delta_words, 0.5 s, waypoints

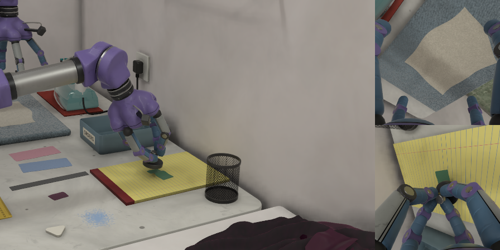R -56 546 1361, 44 88 20, -86 34 39, 12, tips 0 -12 178, 19 1 179, 0 20 179, -14 0 177. L -534 470 1780, 0 100 0, 53 0 -85, 195, tips 0 110 179, 110 0 179, 0 -110 179, -110 0 179. Camera 621, 2 33 94, 100 -5 0

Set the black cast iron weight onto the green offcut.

R right 16 down 28 away 10 tipaway 0 close 12t500522485i466499476m500465476r529501479 L right 0 tipaway 0
